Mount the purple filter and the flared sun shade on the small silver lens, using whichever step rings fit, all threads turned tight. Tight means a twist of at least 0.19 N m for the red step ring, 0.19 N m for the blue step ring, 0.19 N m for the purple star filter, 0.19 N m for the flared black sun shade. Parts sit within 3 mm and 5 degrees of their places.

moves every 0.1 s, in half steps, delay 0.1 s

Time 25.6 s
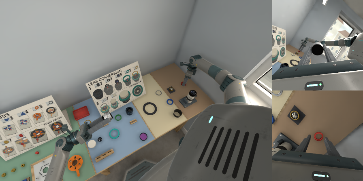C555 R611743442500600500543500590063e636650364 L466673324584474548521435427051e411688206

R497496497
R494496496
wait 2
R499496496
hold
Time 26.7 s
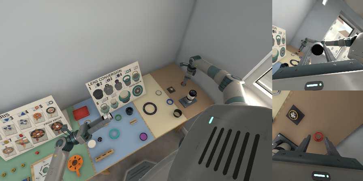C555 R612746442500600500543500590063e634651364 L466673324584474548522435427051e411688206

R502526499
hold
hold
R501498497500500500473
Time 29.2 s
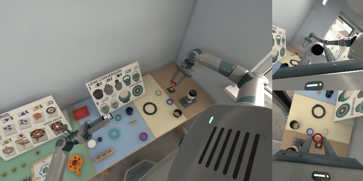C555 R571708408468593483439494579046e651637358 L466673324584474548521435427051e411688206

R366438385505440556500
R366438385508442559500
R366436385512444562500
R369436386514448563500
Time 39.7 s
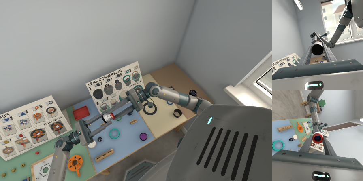C555 R468673325416526452458413526046e602687350 L465673324584474548552507415051e416693206

R504498499402532442500 L503496497600470557500
R502498499391534436500 L504498499609466562500
R502498499388536435500 L502498499611464564500e573546523
R501498502388536435500 L502498499614464565500
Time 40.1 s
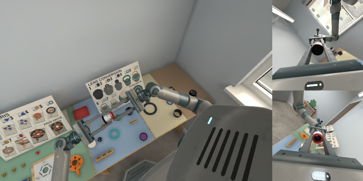C555 R468673325417526451445451568046e602688349 L465673324584475548552560439051e424698208

R501498502388538435500 L502498499614464565500
R501496502388538435500 L501498497614464565500
R500496500388540435500e496512484 L503498497613464563500e572532530
R500496500388540435500 L503498497613464563500
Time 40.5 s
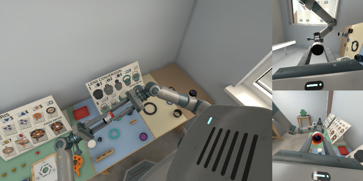C555 R468673325417526450456526586046e601688349 L465673324584475548527596503051e435705212

R500498500388538435500 L503500497614464565500
R500498500388538435500 L503500497612464565500
R500498500388536435500 L503498497612464565500e559518539
R500496500388536435500 L503498497612466565500
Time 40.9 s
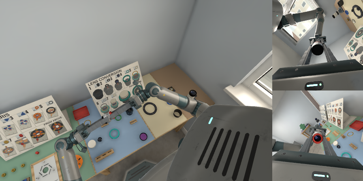C555 R468673325417526451495585553046e601690346 L465673324584474548485575565051e447709217

R502496499388536435500 L503498497615466566500
R502496499388536435500 L503498497615468566500
R502496499386536435500 L503498497614468565500
R500496500386536435500 L501498497614468565500e546508544
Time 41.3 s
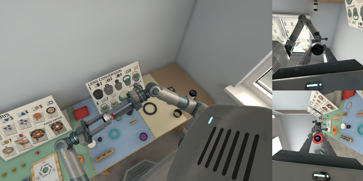C555 R468673325416526452536592488046e600691345 L465673324584475549452508587051e456712223

R500496500386536435500 L501498497614466565500
R500496500386536435500 L501496497614466565500
R502498499386536435500 L503496497614466565500
R501498497394534439500 L501498497609468562500e535500540
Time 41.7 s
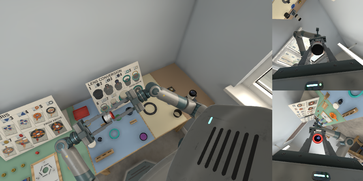C555 R468673325416526452555545429046e599692344 L465673324584475549447437557051e463713230

R501498497425524457500 L500498496578478544500
R501498497458512476500
hold
hold
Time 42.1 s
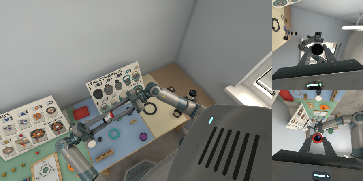C555 R468673326416526452547492412047e599694342 L465674324584474548464407512051e468713234

L501496497
hold
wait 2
R502500495
hold
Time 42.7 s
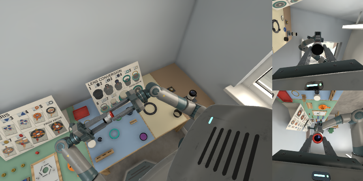C555 R468672326416526452547489412046e598693342 L465673324584475548465407511050e468713234

hold
hold
R501500497499500498514 L500496500504498500500
hold
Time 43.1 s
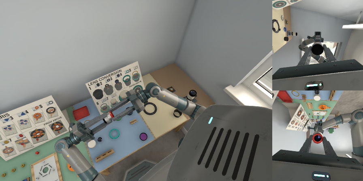C555 R468672325416526452547489412046e599694342 L466674324584475548465407511050e468713234

R501498497
hold
R504496500501498502500
R526492511512496508500
R552490529527492513500 L501498497497502499500
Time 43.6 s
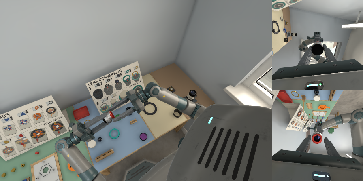C555 R468673325416526452547489412060e599693342 L465673324584474548466407509050e468713235

R584506549549486515500 L503498497480506488500e471500475
R607530565567478512503 L504498499459512478500
R622552574578472508500e599442527 L503500497436520463500
R625566577582468502500 L500498496419526453500
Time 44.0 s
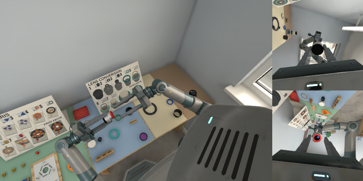C555 R480674333417531453553513416063e610688346 L466673324584474548461410520050e465713232

R626572579585462497500 L499498496407530444500
R627576581585458492500 L499498496400530443500
R629576582583452487500 L499498498397530442500
R631576581581448483504 L501498497397530440500
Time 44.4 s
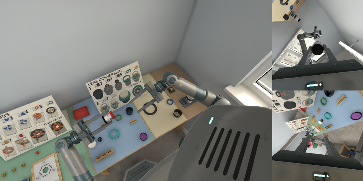C555 R501686346427554458568548444063e627677350 L466673324584474548446447566050e458712226

R631574581578444480500 L500498496398530439500
R632574583575440477500 L500498496398532439500
R633574585571436472500 L499498496398532439500
R635572584565432470500 L499498498397532440500
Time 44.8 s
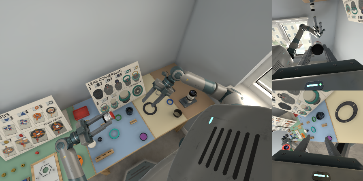C555 R523699361446578469583555494067e638664353 L466673324584474548454514588050e450711220

R635570584558428468500 L499498496397532440500
R635568584554426468504 L499498496397532442500e448478473
R633566585548424468500 L500498496397530442500
R632566583541422469500 L501498497397530442500
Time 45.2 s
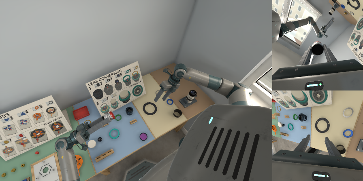C555 R546712375471594483582534546071e644655355 L466673324584474548485574566050e441707214

R623570578533426470500 L499498498397530440500
R611578568525434471500 L499498496398532439500
R582592549519450477500 L499498496402530442500
R553602531511466485500 L499500496408528446500
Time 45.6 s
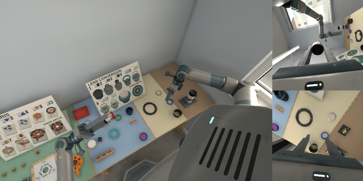C555 R567724389493600495557508581071e648650354 L466673324584474548524597510050e431702210

R525598514 L499500496420524454500e453474491
R509582505 L499498496438520464500
R502552499 L499498498463512478500
L501496497483506490500
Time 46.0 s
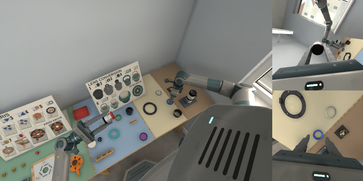C555 R574740394500600499545501589071e647655353 L466674324584474548547579460050e423697207

hold
L500498496
hold
hold
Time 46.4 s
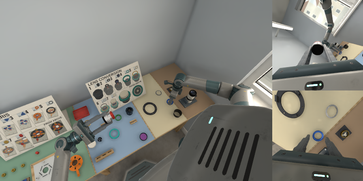C555 R574744394500600500545500589071e646656352 L466673324584474548549573453050e421697207

hold
hold
R497498499
hold
R497496499
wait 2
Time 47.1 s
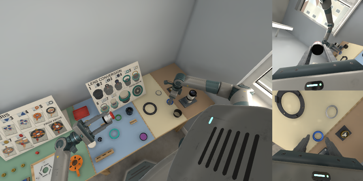C555 R574743394500600500545500589071e646657352 L466673324584474548549573453050e421697207

hold
R502514499
R502530499
R504540499
R502538499
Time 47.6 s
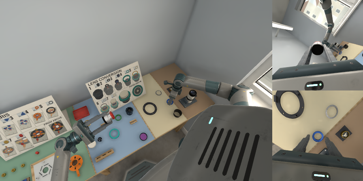C555 R574745394500600500545500589071e645658352 L466673324584474548549573453050e421697207

R501524497
hold
R501502497
R501498497502500499474
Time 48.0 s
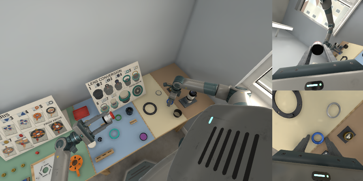C555 R574751394500600500545501589071e644660351 L466673324584474548549573453050e421697207

hold
hold
hold
R499498498
hold
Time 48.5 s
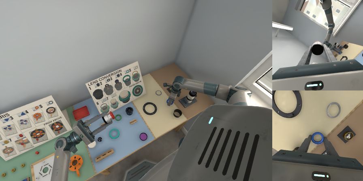C555 R574751394500600500545500589055e644660351 L466673324584474548549573453050e421697207

hold
R501466497500482500500 L501498497480506487500
R499428498500460500500 L501498497456514475500
R493384494499434503500 L499498498427522458500
R481362484497418508500 L499498496410528447500
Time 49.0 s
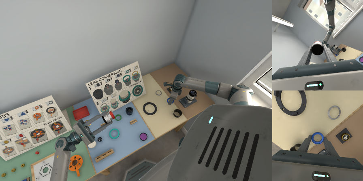C555 R574744394500600501533499595055e646657352 L466673324584474548553560440050e420696207

R454358465494406517500 L499498496399532441500
R422368445491400527500 L499498496394534439500e442452501
R393386424490400540500 L499498496391534438500
R373400413490402551500 L499498498391534438500
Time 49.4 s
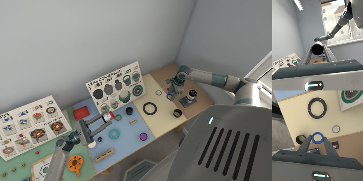C555 R566721388490599496479502598055e649646356 L466673324584474548549497413050e410688206

R364410407494406561500 L499498498392534439500
R361410404497410568500 L501498497397532442500
R359408405502414577500 L500498496414526450500
R359406405506418581500 L500498496433520460500e475474508
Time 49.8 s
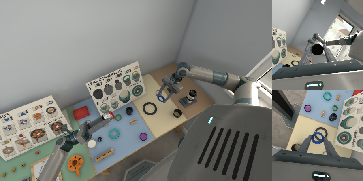C555 R543706373464591480431489572055e648646357 L465673324584474548520432429050e401679208

R361406404513422587500 L500498496460514475500
R362404406521428591500 L501498497480508488500
R363402408526436593500
R365402409532442593500
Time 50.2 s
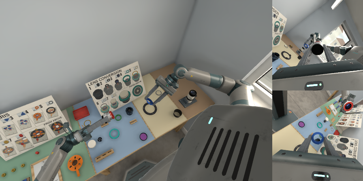C555 R520690358437569464423446534055e644652357 L465673324584474548504415447050e397676208

R367402409539450592500
R370404410544456590500
R375418414551462585500
R381436418556466577500
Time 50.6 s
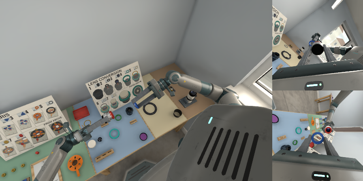C555 R497674343420539454457410497055e633668354 L465674324584474548504415447050e397675209

R397464431557474561500
R418488446552480544500
R451502468536488525500
hold
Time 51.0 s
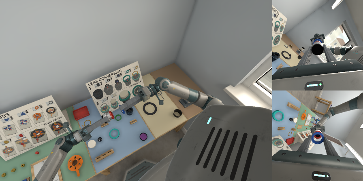C555 R480669332416526452493407463055e616682351 L465674324584474548504415447050e397675209

hold
hold
hold
hold
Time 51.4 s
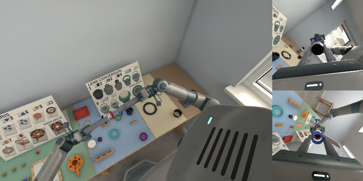C555 R478669331416526452496409459055e612683351 L465673324584474548504415447050e397675209

hold
hold
R504500499
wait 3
R486502491
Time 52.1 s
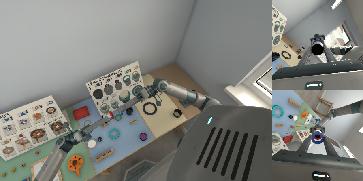C555 R478670331416526452496409459055e613683351 L465674324584474548504415447050e397675209

R470506484
R459508478
R461508477
R468506480
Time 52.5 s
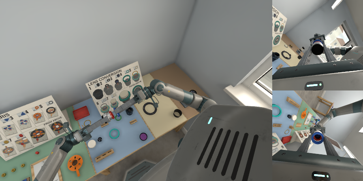C555 R473671329417526451496409459055e608685350 L465674324584474548504415447050e397675209

R479504485495504498500 L504496499508498503500
R488502492461514479500 L504496499539488521500
R496500495425524457500 L504496499575476543500
R499500496397532440500 L506496500603468560500
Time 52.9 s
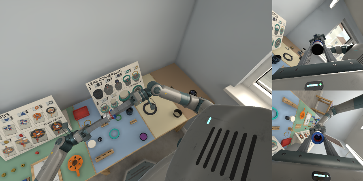C555 R469672327416526452489405470055e604687350 L465673324584474548511422438050e398676208

R499502496387536433500 L506498500615464566500e557558492
R500502496384536430500 L506498500618462569500
R500502496384536430500 L508498499618462569500
R500500496382536431500 L508498499618462569500
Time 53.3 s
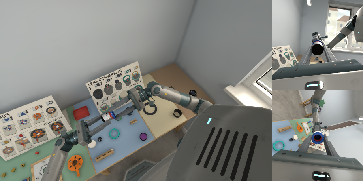C555 R469672327416525452455419537055e604688349 L465673324584474548546486412050e406684206

R501500497382536431500 L508498499618464569500
R499500498382536431500 L507498502617464568500e574556514
R499500498382538431500 L507498502617464568500
R499500498382538431500 L508498499617464568500
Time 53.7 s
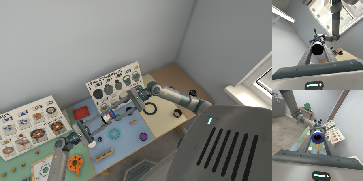C555 R470672326417526451446484583055e603688348 L465673324584474548553560440050e416693206

R499500498383538432500 L508498499618464569500
R497498499383540432500 L508498499620462569500e579546525
R497498499383540432500 L508498499620462569500e580544528
R497498499384540430500 L508498499619464567500e580542533
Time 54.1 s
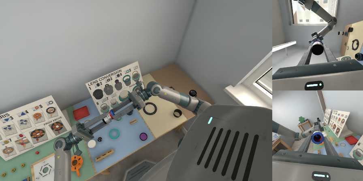C555 R470672326417526451473559576055e603689348 L464673324584474548526596507050e428701209

R497500499384540430500 L508498499617464568500
R497498499382538431500 L508498499618464569500
R497498499382538431500 L508498499618464569500
R497498499382538431500 L508498499620464569500
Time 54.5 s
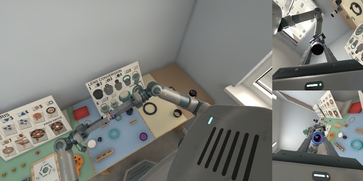C555 R470672326417526451518596521055e603689347 L465673324584475549482571568050e441707214

R500498500380538431500 L507498497620464569500
R503498501378540430500 L507498497622464570500e564518548
R504496500376540431500 L507496497625464571500e563516550
R505496502375540429500 L506496498625464571500e561514551
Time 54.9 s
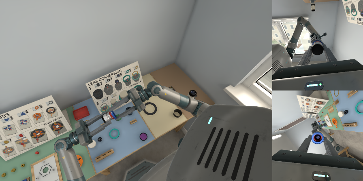C555 R470672326416526452551570450055e602690346 L465674324584475549449498586050e451711220

R505496502375538429500 L504498499625464571500
R505496502386534435500 L502498499616466564500
R505496502421524454500 L501498497580476546500
hold
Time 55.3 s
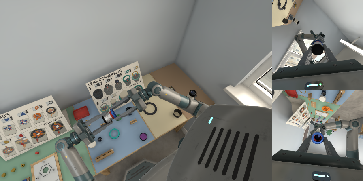C555 R470672327416525452549499413055e602691345 L466674324584474548450427547050e460713227

L499496496
hold
hold
hold
R503500497
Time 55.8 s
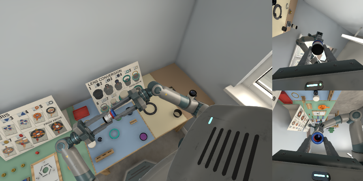C555 R470672327416526452546486412055e602691345 L466673324584474549454419537050e463713229

R500500496500498500517
R500500494
L499498496
hold
R501498497508498503500 L501498497494502496500
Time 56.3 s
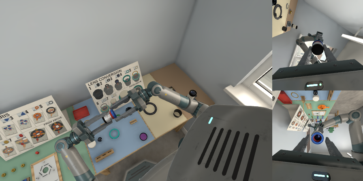C555 R470672327416526452546486412072e602691345 L465673324584475548454419537050e462713229

R501498497539488521500 L501498497463512478500
R501498497573478542500 L501498497429522457500
R501500497600470557500 L501498497402530442500e464494474
R501500497609466564500 L501498497391534438500
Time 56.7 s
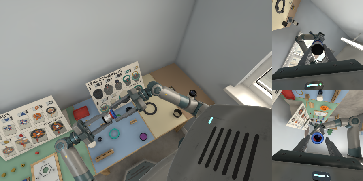C555 R470672327416526452551507414072e602691345 L466673324584474548449432553050e460713227

R501498497612466565500 L501496497388534435500
R501498497612466565500 L501498497388534435500
R501498497614466565500 L501498497388534435500
R501498497614464565500 L501498497388534435500e449484469
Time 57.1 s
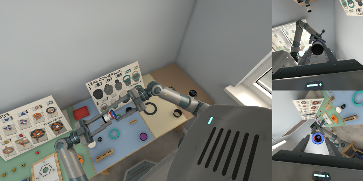C555 R470672327416526452550572452072e603690346 L466673324584475548451500587050e452711221

R501498497614464565500 L499498498388534435500
R501498497613464567500 L499498498386534435500
R502498499613466567500 L501498497386534435500
R502498499613466567500 L501498497386534435500e440474472
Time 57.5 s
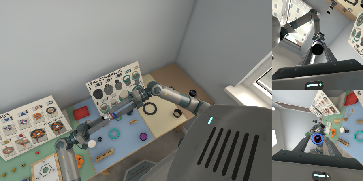C555 R470672327416526452519596519072e603689347 L465673324584474548481569570050e443708215

R501498497612466565500 L501498497388534435500
R501498497614464565500 L501498497388534435500
R502498499614464565500 L501498497388534435500
R502498499614464565500 L501498497386534435500
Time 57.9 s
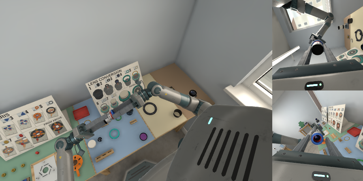C555 R470672327416526452476562575072e604689348 L465673324584474548524597511050e432703211

R501500497612466565500 L501498497386534435500
R501498497612464565500 L501498497386534435500e435456489
R503500497613464567500 L501498497388534435500
R504498499615464566500 L502498499388536435500
